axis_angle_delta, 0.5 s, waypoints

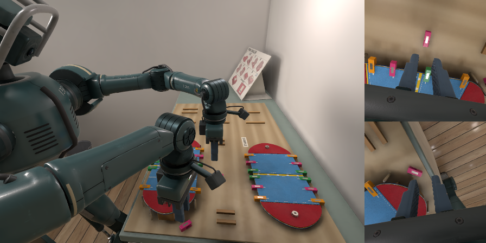R 481 -121 102, 0 0 -100, -23 -97 0, 22. L 552 99 103, 1 0 -100, -1 -100 0, 22. Base. Camera 553 -434 494, -16 88 -45, 99 15 -7

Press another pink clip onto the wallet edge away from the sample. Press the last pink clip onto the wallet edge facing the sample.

right position: -0.9 1.3 0.0; rotation: 0.00 0.00 1.00 48.4
left position: 0.0 0.0 0.0
base: 0.0 0.0 0.0
